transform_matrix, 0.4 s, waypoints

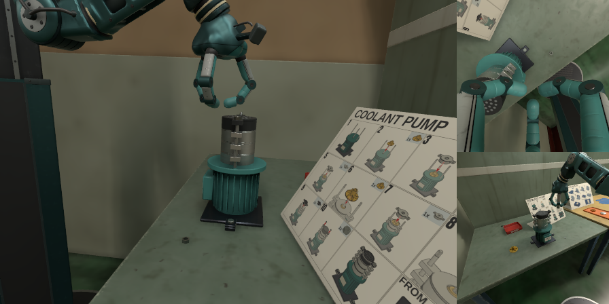R 450 272 254, 1 0 -100, -55 -83 -1, 20, tips 0 -19 136, 16 9 136, -16 9 136. Base. Camera 811 -70 287, -67 70 -23, 71 70 5
matrix: 0.833 -0.554 0.009 0.450 -0.554 -0.833 0.002 0.272 0.006 -0.007 -1.000 0.254; gripper: 0.020; thumb: 0.000 -0.019 0.136; index: 0.016 0.009 0.136; middle: -0.016 0.009 0.136
base: 0.000 0.000 0.000

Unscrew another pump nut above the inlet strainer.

matrix: 0.889 -0.457 0.005 0.448 -0.457 -0.889 0.003 0.330 0.003 -0.004 -1.000 0.263; middle: -0.016 0.010 0.136
